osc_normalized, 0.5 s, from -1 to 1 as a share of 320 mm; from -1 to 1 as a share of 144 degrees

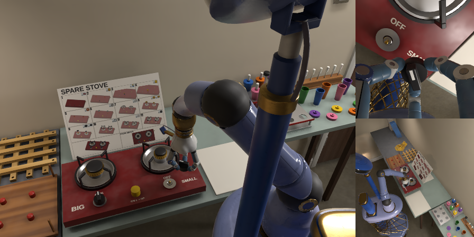R 304 293 133, -1 0 -100, 41 -91 0, 31, tips 0 -24 146, 20 11 146, -21 12 146. Base. Camera -447 292 948, 78 2 -63, 2 -100 -1

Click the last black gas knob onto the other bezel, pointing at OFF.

[-0.073, 0.133, 0.019, -0.004, 0.000, -0.284, 0.77, 0.000, 0.000, 0.000, 0.000, 0.000, 0.000, 0.000, 0.000, 0.000, 0.000, 0.000, 0.000]
